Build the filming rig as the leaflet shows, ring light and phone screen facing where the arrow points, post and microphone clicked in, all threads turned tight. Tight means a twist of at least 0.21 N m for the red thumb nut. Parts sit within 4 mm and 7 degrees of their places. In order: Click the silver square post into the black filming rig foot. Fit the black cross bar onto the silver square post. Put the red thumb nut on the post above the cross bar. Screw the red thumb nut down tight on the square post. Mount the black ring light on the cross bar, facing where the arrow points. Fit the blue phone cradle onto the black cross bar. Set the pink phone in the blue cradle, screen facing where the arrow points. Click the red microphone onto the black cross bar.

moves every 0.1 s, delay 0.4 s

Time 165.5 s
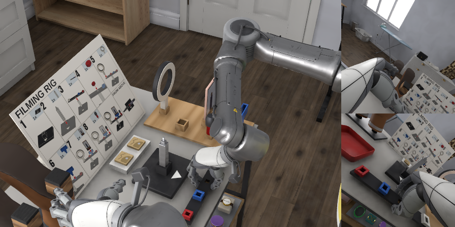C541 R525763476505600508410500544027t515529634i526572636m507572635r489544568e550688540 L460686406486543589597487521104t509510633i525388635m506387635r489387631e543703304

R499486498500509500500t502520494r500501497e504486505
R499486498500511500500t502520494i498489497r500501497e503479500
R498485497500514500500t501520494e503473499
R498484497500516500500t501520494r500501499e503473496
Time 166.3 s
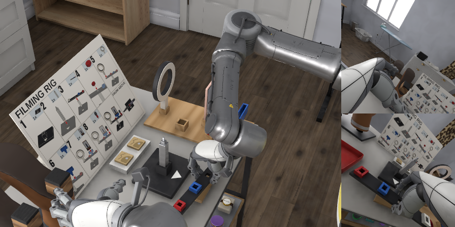C541 R524754476506600506424501565027t515529634i525572635m507572635r489545561e548677533 L460686406486543589597487521104t509510633i525388635m506387635r489387631e543703304

R494486495500518500500t501520494e505478494
R494486495500517499500t501520494e505480493
R494487495500517500500t501520494e506480495
R494488494500517500500t501520494e506481495
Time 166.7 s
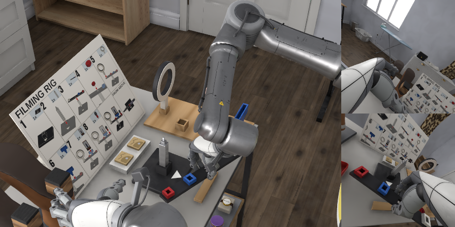C541 R522747474508600505444500583027t515529634i525572635m507572635r489546560e547667525 L460686406486543589597487521104t509510633i525388635m506387635r489387631e543703304

R493488494500518500500t501520494e506482494
R493488495500518500500t501520494e506483495
R493489495500517500500t501520494e506485496
R493489495500517500500t501520494e505487496
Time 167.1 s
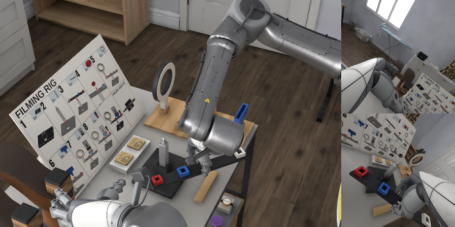C541 R520741472509600502468501595027t515529634i525572635m507572635r489546560e548658516 L460686406486543589597487521104t509510633i525388635m506387635r489387631e543703304

R492489494500517500500t501520494e503492499
R492490494500517500500t501520494e503493499
R492490495500518500500t501520494e504491498
R492490495500518500500t501520494e503494500
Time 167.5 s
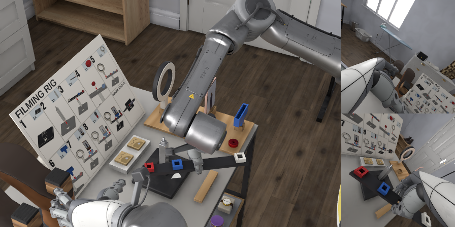C541 R517736470509600500495501600027t515529634i525572635m507572635r489546560e549652509 L460686406486543589597487521104t509510633i525388635m506387635r489387631e543703304

R491490496500517500500t501520494e503494501
R491491496500517500500t501520494e503494500
R491492496500518500500t501520494e501497502
R490491497500518500500t501520494e501498503
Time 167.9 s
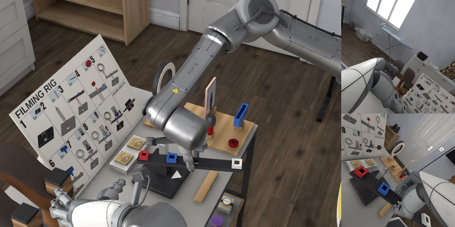C541 R513731468509600497522501597027t515529634i525572635m507572635r489546560e549650503 L460686406486543589597487521104t509510633i525388635m506387635r489387631e543703304

R490492498500517500500t501520494e502497502
R490492498500517501500t501520494e501499505
R490492499500517501500t501520494
R490492500500517500500t501520494
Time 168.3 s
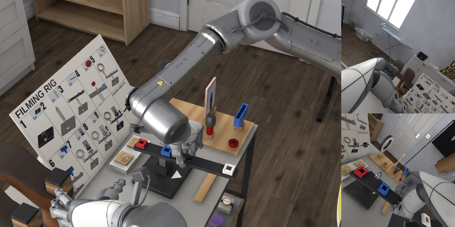C541 R509727467509599495548500588027t515529634i525572635m507572635r489546560e549650498 L460686406486543589597487521104t509510633i525388635m506387635r489387631e543703304

R490492501500518500500t501520494
R490493503500518500500t501520494
R490494505500517500500t501520494
R490495506500517500500t501520494
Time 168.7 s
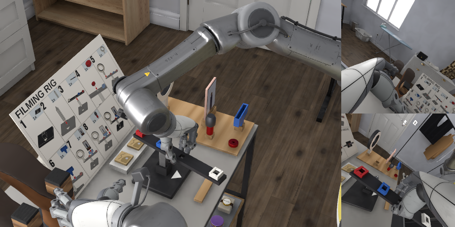C541 R504724467507600493570501572027t515529634i525572635m507572635r489546560e548653496 L460686406486543589597487522104t509510633i525388635m506387635r489387631e543703304

R492495508501518500500t501520494
R493496510501518500500t501520494
R494497512500517500500t501520494
R495498513500517500500t501520494
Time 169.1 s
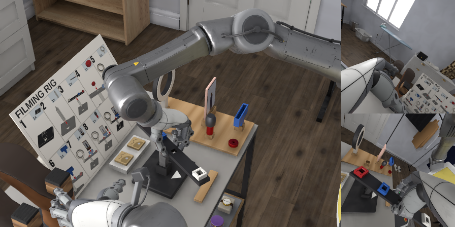C541 R500721470505600491586500551027t515529634i525572635m507572635r489546560e546657497 L460686406486543589597487521104t509510633i525388635m506387635r489387631e543703304

R496499513500518500500t500520494
R497500513500518501500t500520494
R499502514500517501500t500520494e505495531
R500502514500517500500t500520494e507495531
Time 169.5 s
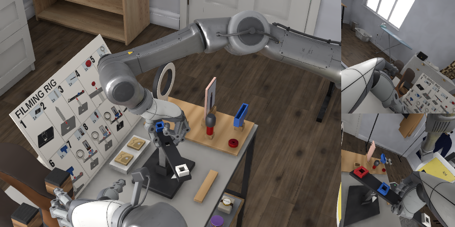C541 R497719475503600491597500525027t515529634i525572635m507572635r489546560e545660503 L460686406486543589597487521104t509510633i525388635m506387635r489387631e543703304

R500502514500518500500t500520494
R500504515500517500500t500520494
R501505514500516500500t500520494
R502506513500516500500t500520494
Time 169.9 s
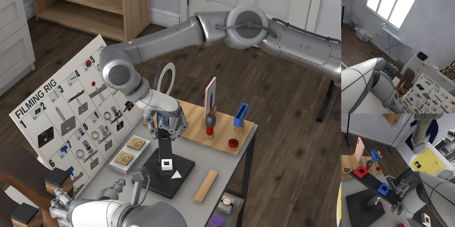C541 R496720482499600491600500498027t515529634i525572635m507572635r489546560e546660511 L460686406486543589597487521104t509510633i525388635m506387635r489387631e543703304

R502507511499514500500t500520494
R502508509499512500500t500520494
R502508505500510500500t500520494
R501507503500508500500t500520494
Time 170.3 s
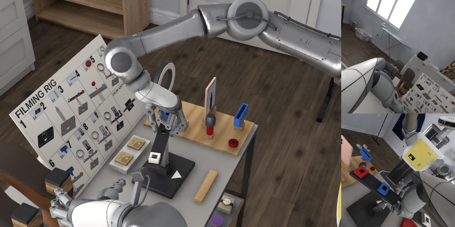C541 R497722489497600492596500472027t515529634i525572635m507572635r489546560e549660521 L460686406486543589597487521104t509510633i525388635m506387635r489387631e543703304

R501506501500506500500t500520494
R500505500500504500500t500520494
R500503499500502500500t500520494
R500501499t500520494
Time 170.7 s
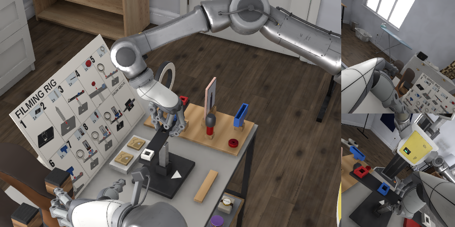C541 R497725492496600492591500458027t515529634i525572635m507572635r489546560e551660528 L460686406486543589597487521104t509510633i525388635m506387635r489387631e543703304

Rt500520494
Rt500520494
Rt500520494
R500502499501501500500t500520494
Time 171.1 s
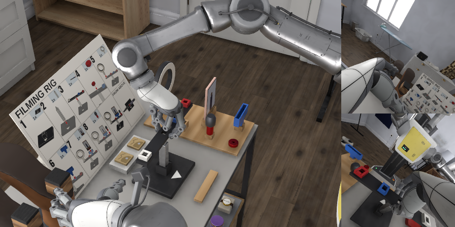C541 R497727492496600492589500454027t515529634i525572635m507572635r489546560e551661529 L460686406486543589597487521104t509510633i525388635m506387635r489387631e543703304

R499504498502502499500t500520494
R500505498t500520494
R500505499t500520494
R500505500t500520494
R500504499t500520494
R501504499t500520494
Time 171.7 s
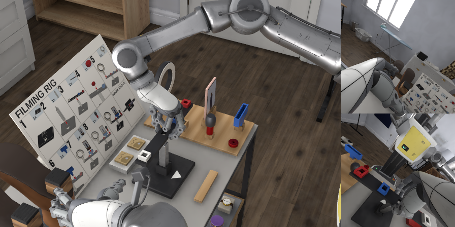C541 R497728492497600493588500453027t515529634i525572635m507572635r489546560e551662529 L460686406486543589597487521104t509510633i525388635m506387635r489387631e543703304

R501505499t500520494
R500505499t500520494
R500505498t500520494
R500504498t500520494
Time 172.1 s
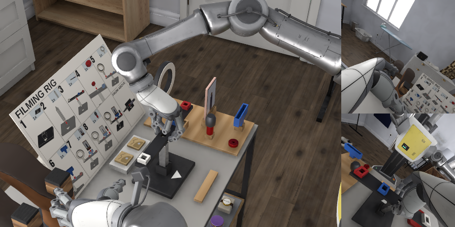C541 R497730492497600493588500452027t515529634i525572635m507572635r489546560e550663529 L460686406486543589597487521104t509510633i525388635m506387635r489387631e543703304

R500504499t500520494
R500504499t500520494
R501504499t500520494
R501503499t499520494
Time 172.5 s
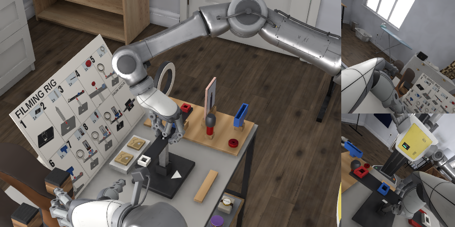C541 R497732492497600493588500452027t515529634i525572635m507572635r489546560e550664529 L460686406486543589597487521104t509510633i525388635m506387635r489387631e543703304

Rt499520494
Rt499520494
Rt499520494
Rt499520494
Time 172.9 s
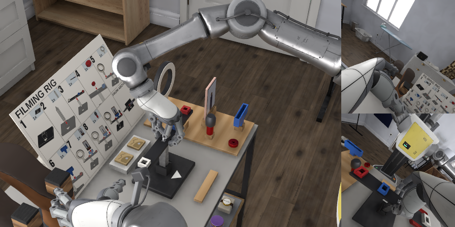C541 R497734492497600493588500452027t515529634i525572635m507572635r489546560e550664529 L460686406486543589597487521104t509510633i525388635m506387635r489387631e543703304

Rt499520494
R500501499t499520494
Rt499520494
Rt499520494
Rt499520494
Rt499520494
Rt499520494
R500501499t499510498i499495499m500495499
Rt500500501i500499500m500499500
Rt500499500i500501500m500501500
hold
Rt500500499i500501500m500501500
Rt500499500i500501500m500501500
Rt499495500i500505500m500505500r500500501
Rt499493500i500508500m500508500r500498505
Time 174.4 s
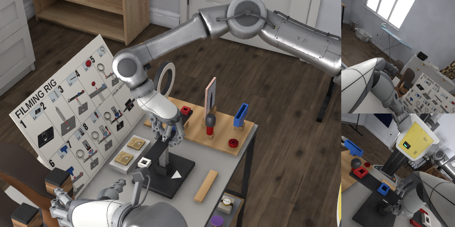C541 R497734492497600493588500452030t515527635i525573636m507573635r489546560e550665529 L461686406486543589597487521104t509510633i525388635m506387635r489387631e543703304

Rt499495500i500506500m500506500r500499506
Ri500502500m500502500r500499506
Rr500499506
hold
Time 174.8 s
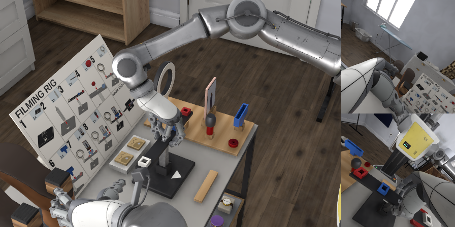C541 R497734492497600493588500452036t514525634i525577636m507577635r489546561e550665529 L460686406486543589597487521104t509510633i525388635m506387635r489387631e543703304

Rr500499503
hold
Rr500500501
hold
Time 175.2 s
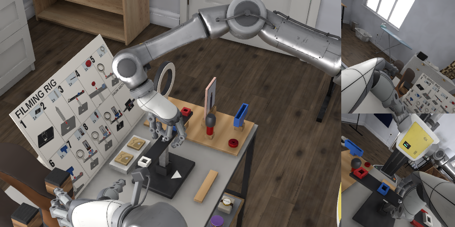C541 R497734492497600493588500452044t514521634i525581636m507581635r489544569e550665529 L460686406486543589597487521104t509510633i525388635m506387635r489387631e543703304

hold
R501493499500499500500
R501485500500497500500
R502485499501493500500
R504488498501488500500
R506491498500485500500
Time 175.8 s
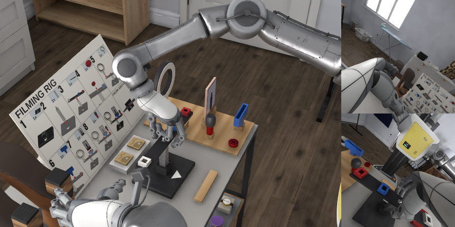C541 R497733492497600493588500453044t514521634i525580636m507581635r489544571e550664529 L460686406486543589597487521104t509510633i525388635m506387635r489387631e543703304

R509492498500483501500
R511493498501482501500
R512495498501482500500t500501500i500499500m500499500
R512497498500482500500
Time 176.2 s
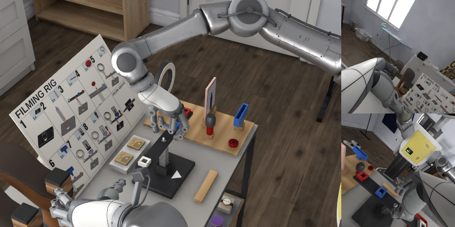C541 R499727493497600493595500468044t514521634i525580636m507581635r489544571e550661527 L460686406486543589597487521104t509510633i525388635m506387635r489387631e543703304

R512498498500482501500
R512499499501482501500
R512499500501482500500
R512499500500482500500
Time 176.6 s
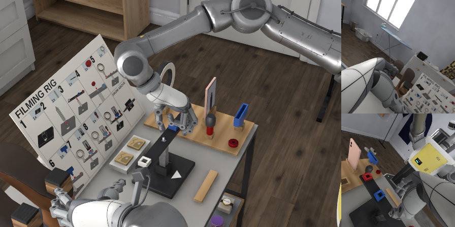C541 R504725492498600492600502495043t514521634i525580636m507580635r489544571e551657525 L460686406486543589597487521104t509510633i525388635m506387635r489387631e543703304

R511500500500482500500e509488508
R511501500501482500500e509488508
R511501500501482501500
R510502500500482501500
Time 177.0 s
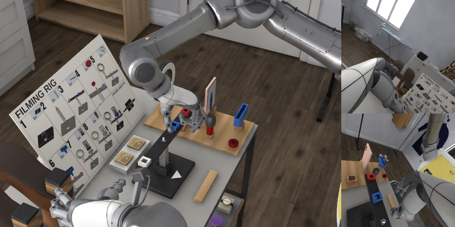C541 R509724493499600492597503523042t514521634i525580636m507580635r489544571e553653525 L460686406486543589597487521104t509510633i525388635m506387635r489387631e543703304

R510502501500482500500
R510501501501482500500
R510502501501482501500
R510502501500482501500
